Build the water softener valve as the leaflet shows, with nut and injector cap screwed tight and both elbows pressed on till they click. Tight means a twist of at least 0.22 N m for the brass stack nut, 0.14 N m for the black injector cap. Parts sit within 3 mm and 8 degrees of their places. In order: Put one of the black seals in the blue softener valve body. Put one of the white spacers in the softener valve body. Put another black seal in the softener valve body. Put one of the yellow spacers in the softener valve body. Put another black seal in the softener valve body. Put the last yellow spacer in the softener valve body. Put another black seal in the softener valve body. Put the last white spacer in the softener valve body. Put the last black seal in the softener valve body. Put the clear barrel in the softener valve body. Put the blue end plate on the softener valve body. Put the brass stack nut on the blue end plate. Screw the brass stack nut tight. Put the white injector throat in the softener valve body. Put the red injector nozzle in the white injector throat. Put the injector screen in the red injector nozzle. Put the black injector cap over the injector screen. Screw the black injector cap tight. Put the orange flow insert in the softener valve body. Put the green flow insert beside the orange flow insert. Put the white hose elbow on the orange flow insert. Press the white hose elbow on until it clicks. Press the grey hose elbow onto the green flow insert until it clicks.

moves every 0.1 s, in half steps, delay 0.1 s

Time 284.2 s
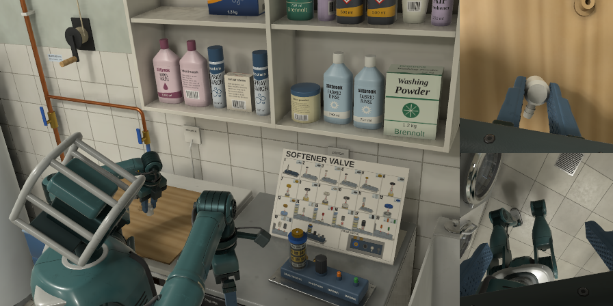C526 R482684462500600500520500402110e460642392 L410744649479595524573499569026e351693608

L587482423499522498500
L589482422499524498500e559510536
L587484423498524501500
L587484423498524501500
L589484422500524500500
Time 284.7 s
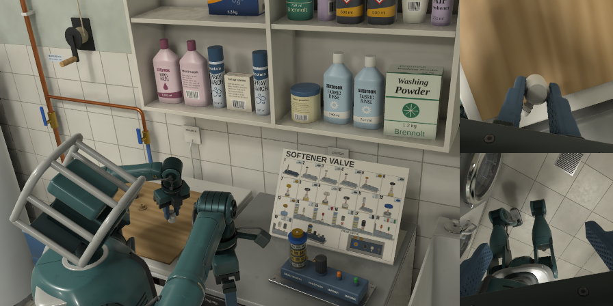C526 R482684462500600500520500402110e460643393 L433739629485595527586499552026e364694616

L589484422500524500500
L589486422500524500500
L588486425500524500500
L590486424499524498500
L591486426497524499500
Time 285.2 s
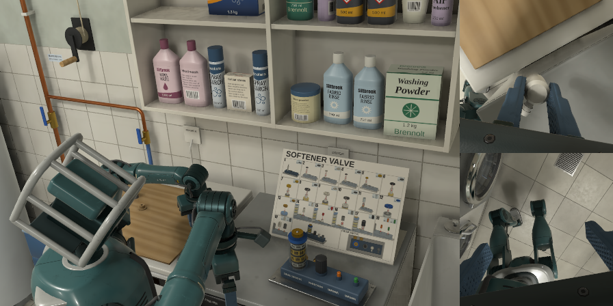C526 R482684462500600500520500402110e460643393 L456735609491595531595499532026e391694624

Re501500502 L591488426498524501500e619494490
L592488425500524500500e617490482
L592490425499524498500e609476472
L592490425499526498500e604462464
L592490430500526500500e595446456
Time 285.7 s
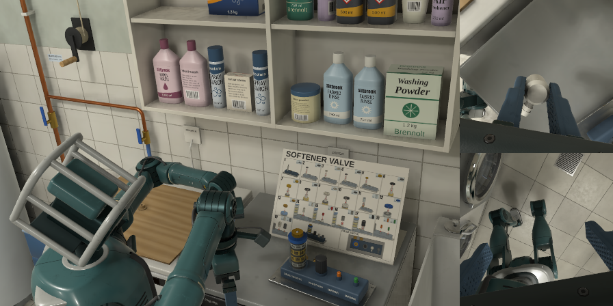C526 R482684462500600500520500402110e460643393 L480732589497595531599499511026e422692621

L594492429500524500500e592444447
L596492430499524498500e586458442
L597492432499524498500e581478440
L598494434499526498500e579490434
L600498433499526498500e573492430
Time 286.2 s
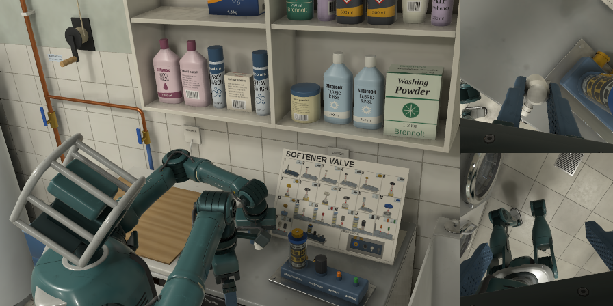C526 R482684462500600500520500402110e460643393 L505730571504595531599500489026e446681607

L600500435499526498500e569498425
L602502439499524498500
L605506444499524498500
L607508450499526498500
L609516460499526498500
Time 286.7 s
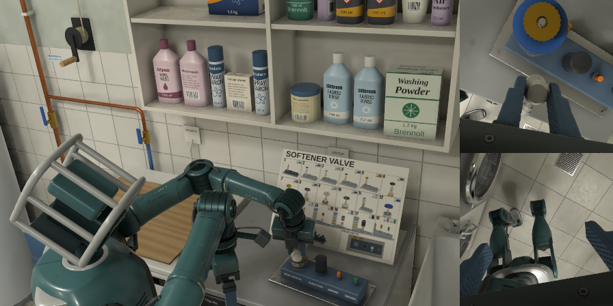C526 R482684462500600500520500402110e460643393 L531730555510595530595500467026e464681587

L611524472499524498500
L599534493499518498500
L581540514501514497500
L554542526501508497500
L528538526
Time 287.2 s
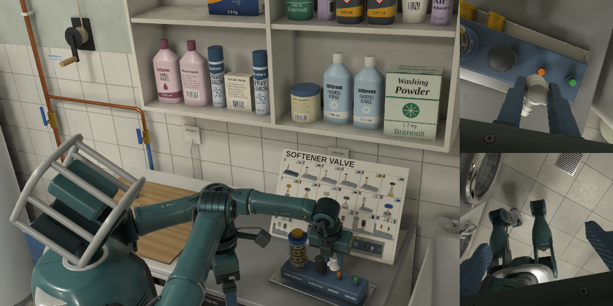C526 R482684462500600500520500402110e460643393 L555737551515595527588500452026e475687561

L512526517
hold
hold
L499500503
hold
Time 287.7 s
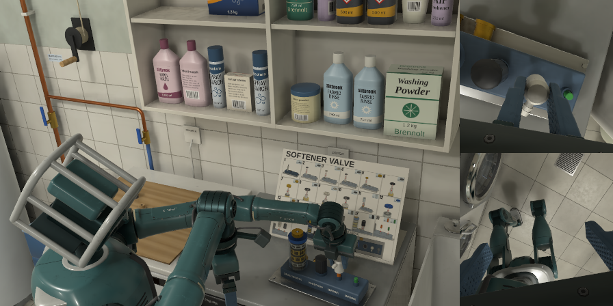C526 R482684462500600500520500402110e460643393 L557742554516595527587499451026e476691557

L501504502500502500500
L500506500
L500510500
L500510500
L500512500
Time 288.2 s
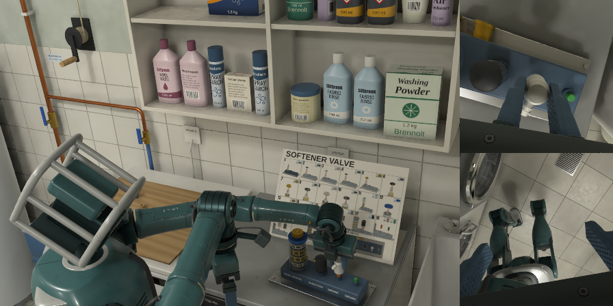C526 R482684462500600500520500402110e460643393 L557743554516595527587499451026e476691558

L500510500500502500500
L500510500
L500512500
L500512500
L500512500
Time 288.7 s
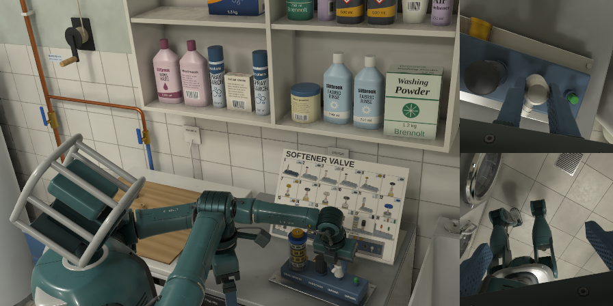C526 R482684462500600500520500402110e460643393 L557746554517595527587499450026e476693558

L500516500
L500502500
hold
hold
hold
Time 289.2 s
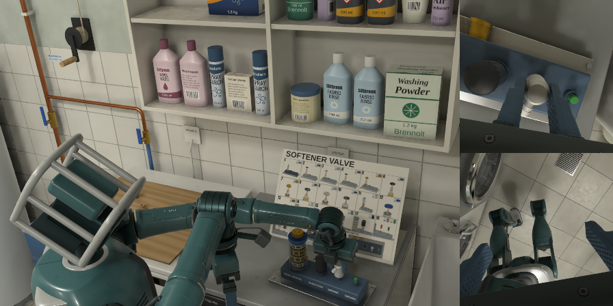C526 R482684462500600500520500402110e460643393 L557746554516595527587499450026e476693558

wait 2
L500500500
L500494500
L500488500
L500482500
L500484500
L500490500
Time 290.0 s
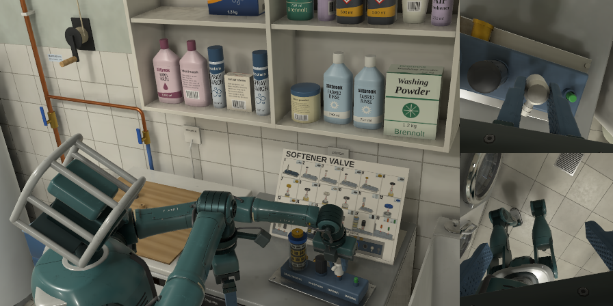C526 R482684462500600500520500402110e460643393 L557743554516595527587499450026e476692558

L500496500
hold
hold
hold
L500502500499498503500
L500504500
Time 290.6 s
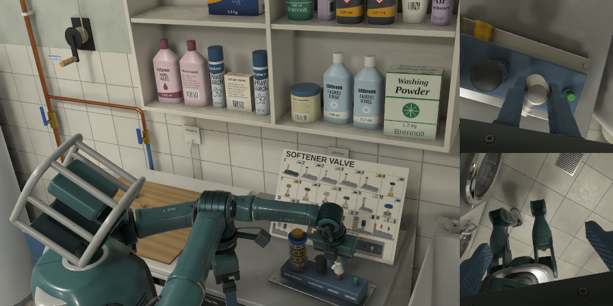C526 R482684462500600500520500402110e460643393 L557743554516595527587499450026e476691558

L501508497500500500500
L500510500
L500510500
L500510500
L499510498
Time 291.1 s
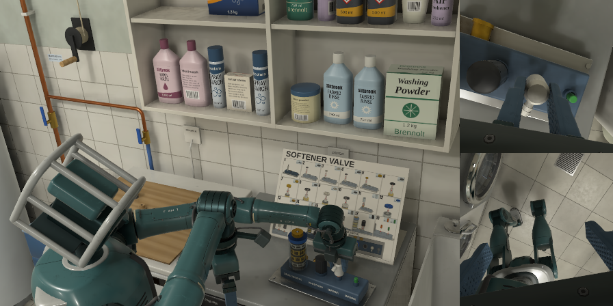C526 R482684462500600500520500402110e460643393 L557745554516595527587500450026e476692557

L500512500
L500512500
L500514500
L500518500
L500502500
hold
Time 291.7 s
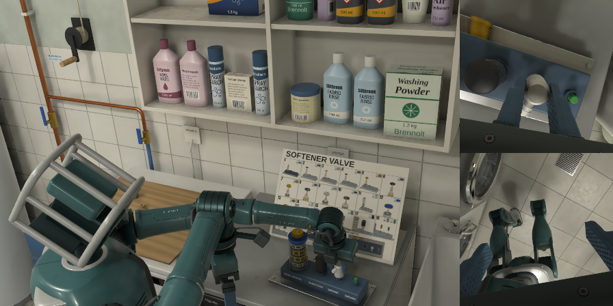C526 R482684462500600500520500402110e460643393 L557746554516595527587499450026e476693557

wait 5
L500504500
hold
hold
L500506500
hold
L498506501
L501506502
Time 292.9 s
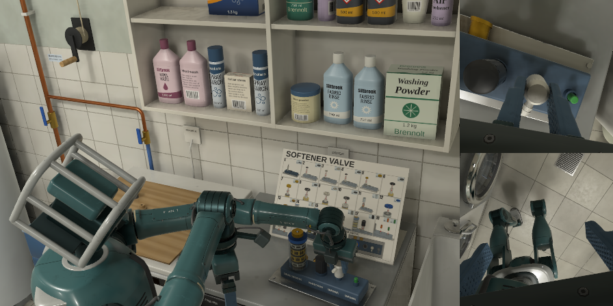C526 R482684462500600500520500402110e460643393 L557746554516595527587499450026e476693557

hold
L502506499
hold
hold
hold
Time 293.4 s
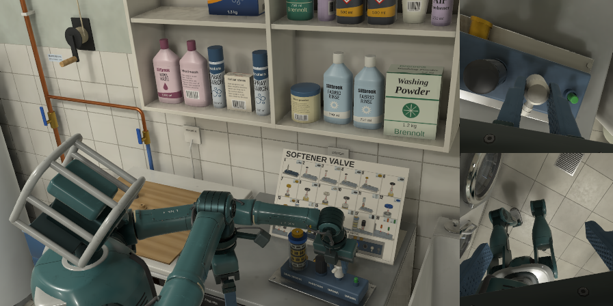C526 R482684462500600500520500402110e460643393 L557746554516595527587500450026e476693556

L499506498
hold
L497506499
L496506501
L499504504
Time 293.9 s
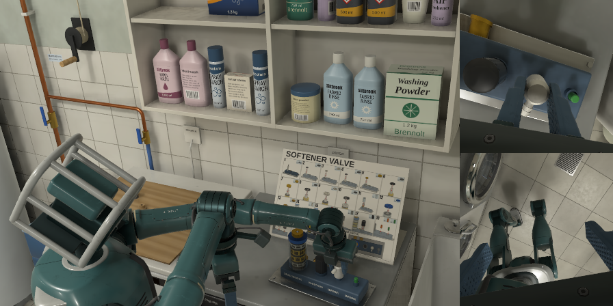C526 R482684462500600500520500402110e460643393 L557746554516595527587500450026e476693557

L503500501
L503502501
L503504501
L501506502
L500506500
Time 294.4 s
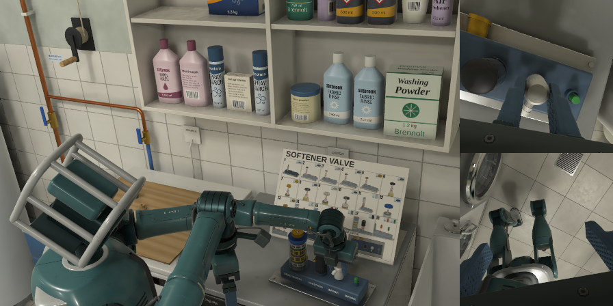C526 R482684462500600500520500402110e460643393 L557747554516595527587500450026e476694557

L500506500
L500506500500500500500
L500504500
L500504500498500501500
L500506500
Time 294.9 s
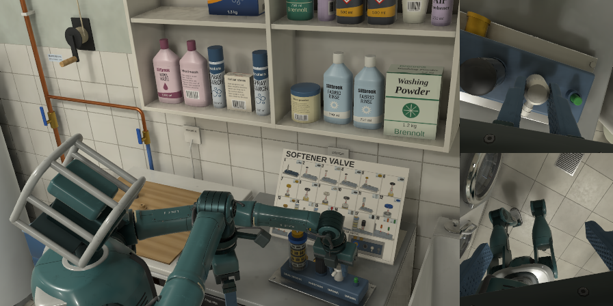C526 R482684462500600500520500402110e460643393 L557748554516595526587500450026e476694557

L500508500
hold
L500510500
hold
L500508500
hold
hold
L500502500
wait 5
L500500500502500499500
hold
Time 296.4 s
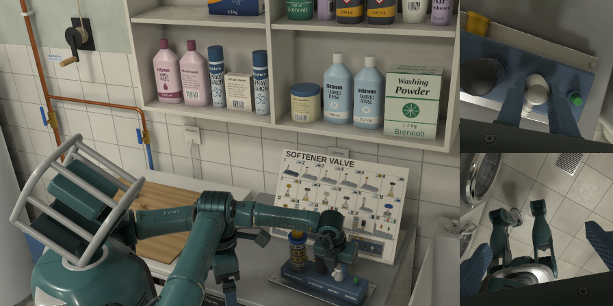C526 R482684462500600500520500402110e460643393 L557748554515595526587499450026e476694557

L501500502502500499500
hold
hold
L501500502500488500500
L501500502500478500500
L501500502502474499500
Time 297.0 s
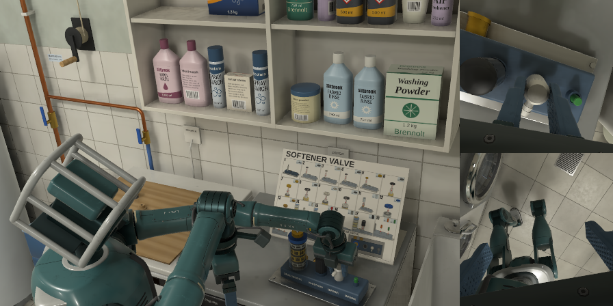C526 R482684462500600500520500402110e460643393 L557748554515595527588500453026e476694556

L501500502502476499500e501510423
L498500501502482499500e497512412
L496500501502490499500
hold
hold
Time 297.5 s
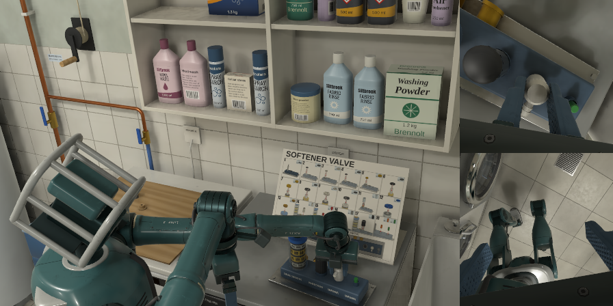C526 R482684462500600500520500402110e460643393 L557749554510595529595499469026e476697539

hold
L499504503e502500518
L499510503e502500537
L497514503e502502535
L497518503e500506519
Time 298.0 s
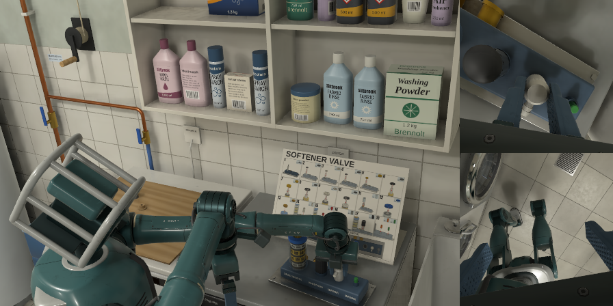C526 R482684462500600500520500402110e460643393 L557749554511595530595499469026e476696543

Le500508506
hold
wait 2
L496516501499500503511
L496514501
hold
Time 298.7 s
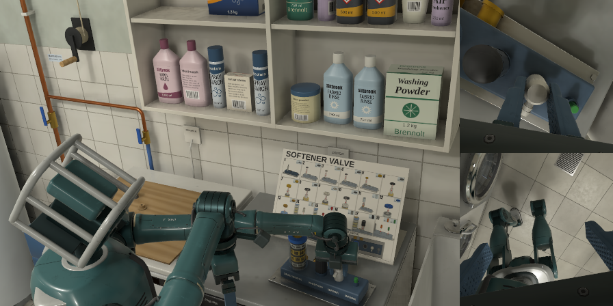C526 R482684462500600500520500402110e460643393 L557749554511595530595499469027e476696546

L500500500502502499500
L500496500504512499500
L503498503508522497500
L503498503509528497500
L501498502509530497500
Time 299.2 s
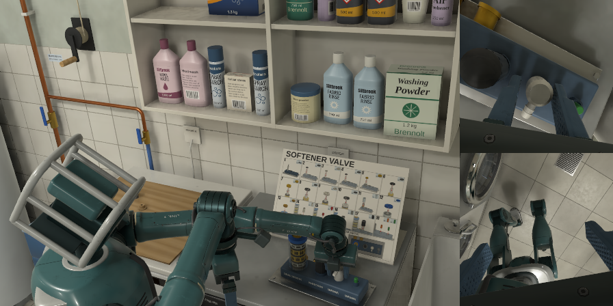C526 R482684462500600500520500402110e460643393 L557750554513594531593499462037e476696553

L500498500509530497500
L500500500508528497500
L502500499504518499500
hold
hold
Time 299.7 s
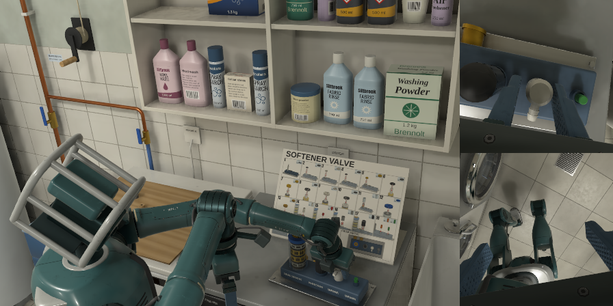C526 R482684462500600500520500402110e460643393 L557750554524591534581501441037e475694563

hold
L500496500501504497500
L502494499501506496481
L502494499
hold
hold
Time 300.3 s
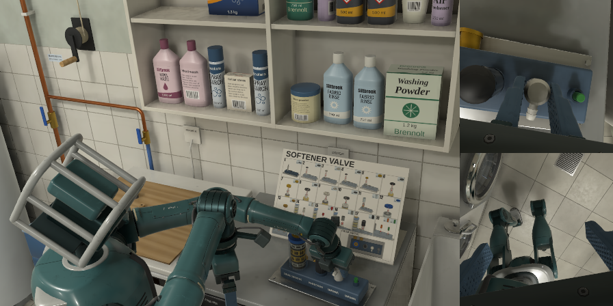C526 R482684462500600500520500402110e460643393 L558749554527590533579499439027e474693565

hold
hold
L500500500500492500500
L500500500500484500500
L500500500500486500500
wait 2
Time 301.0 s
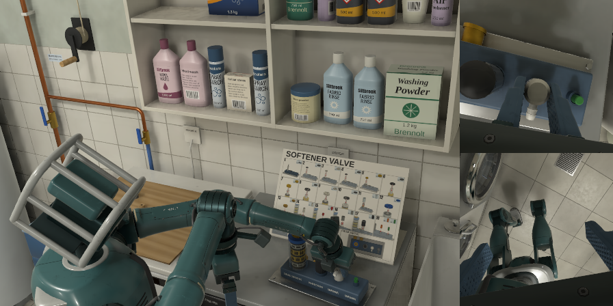C526 R482684462500600500520500402110e460643393 L558749554524591535584499445026e475693562

L500504500
L500508500
L500512500
L500516500
L500520500
L500524500
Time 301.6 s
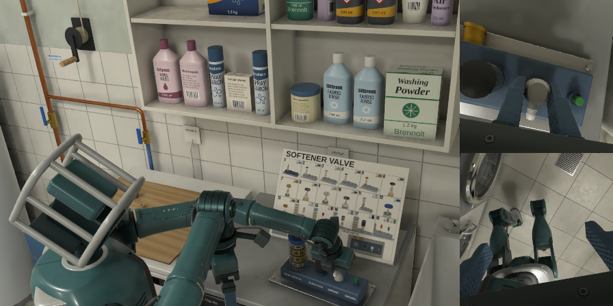C526 R482684462500600500520500402110e460643393 L558749554524590536584499446026e475694562

L500528500
L500532500
L500532500
hold
hold
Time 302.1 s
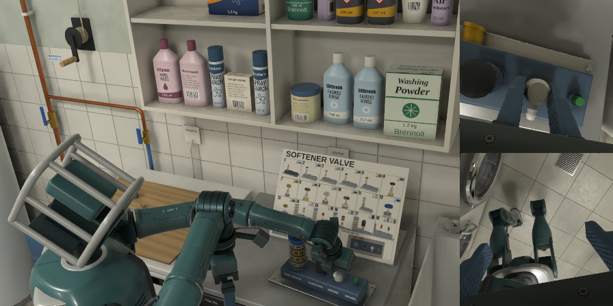C526 R481684462500600500520500402110e460643393 L558749554525590536584499446026e475694562

L500528500
L500524500
L500520500
L500516500
L500514500
L500510500
L500506500
L500502500
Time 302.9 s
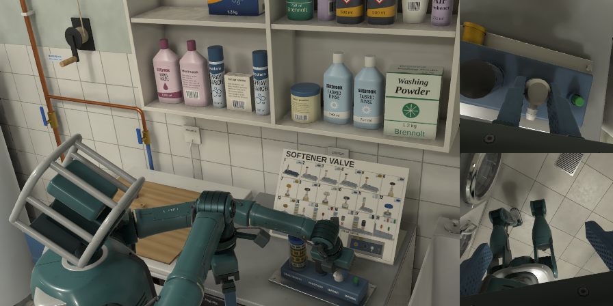C526 R482684462500600500520500402110e460643393 L558749554524590536584499446026e475694562

L500498500
L500496500
hold
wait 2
L500492500
L500490500
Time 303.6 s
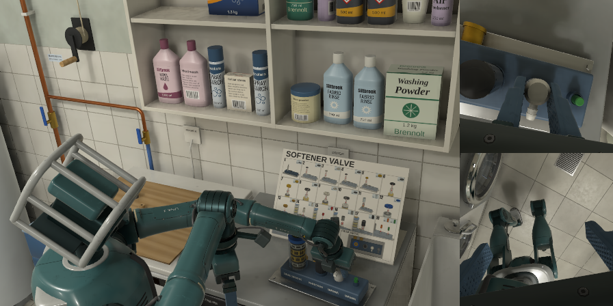C526 R482684462500600500520500402110e460643393 L558749554524590535584499445026e475694562

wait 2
L500490500500500500513
L500492500
L497496499
L497508499
hold
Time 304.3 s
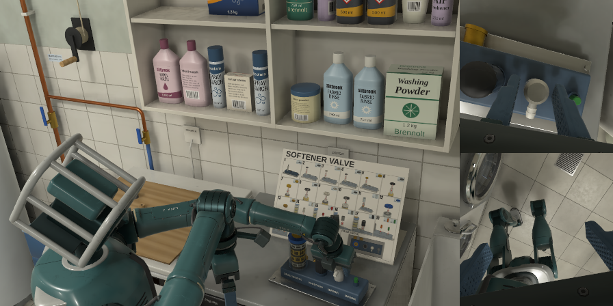C526 R482684462500600500520500402110e460643393 L558748554524590535584499445039e475693562

hold
hold
L479488476
L456474452e492482530
L430460446
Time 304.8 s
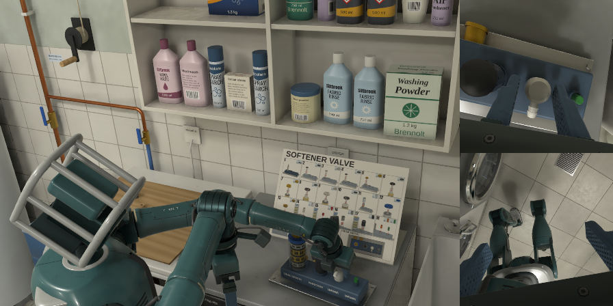C526 R482684462500600500520500402110e460643393 L556748553524591535584499446039e475692563

L414458460
L402462492
L398470523
L402478553
L411486572
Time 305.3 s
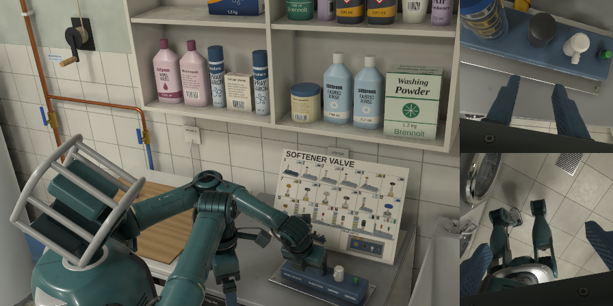C526 R482684462500600500520500402110e460643393 L535738546525590535584499445039e468685580

L417492584
L424496590
L432498596
L437502598
L440504602
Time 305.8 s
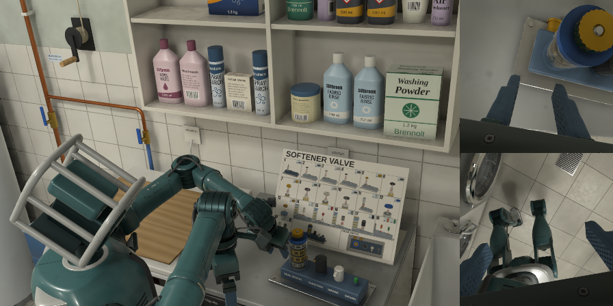C526 R482684462500600500520500402110e460643393 L514736567525590535584498445039e450684604

L443506603
L445508602e404508553
L447510601
L450508605
L452510606
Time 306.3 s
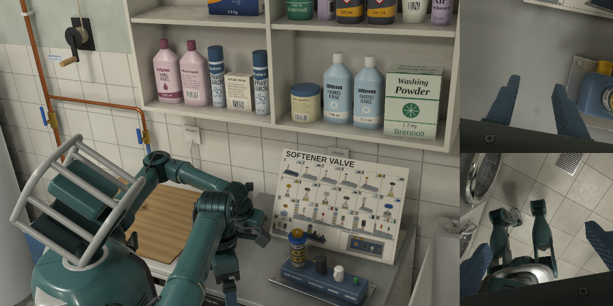C526 R482684462500600500520500402110e460643393 L499738594524590535584499445039e426687619

L454512605
L455514603
L461514594
L466514584
L473514569
